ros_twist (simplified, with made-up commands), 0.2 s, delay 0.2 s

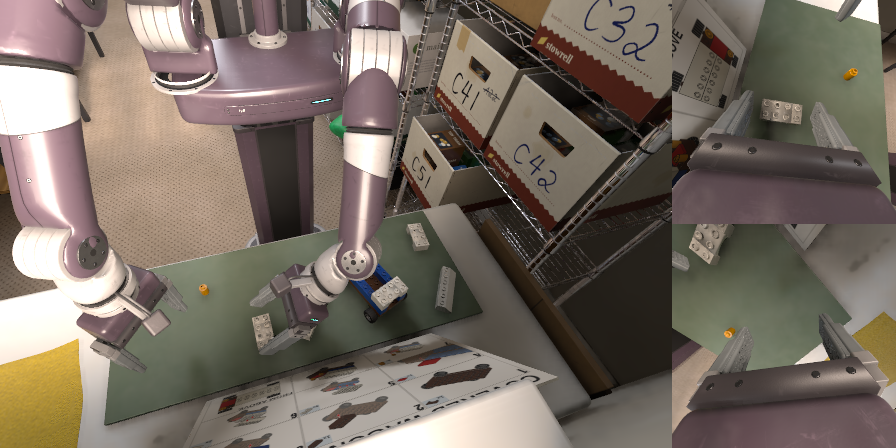R 508 -302 102, 7 8 -99, 80 -60 1, 92. L 521 -139 57, 2 -73 -68, -100 -3 0, 81. Base. Camera 772 -114 645, -58 22 -79, 30 95 5

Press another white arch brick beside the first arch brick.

right_twist: {linear: {x: 0.000, y: 0.000, z: 0.000}, angular: {x: 0.00, y: 0.00, z: 0.00}}
right_gripper: {position: 0.092}
left_twist: {linear: {x: 0.003, y: -0.012, z: -0.057}, angular: {x: 0.00, y: 0.00, z: 0.00}}
left_gripper: {position: 0.081}
cmd_vel: {linear: {x: 0.000, y: 0.000}, angular: {z: 0.00}}
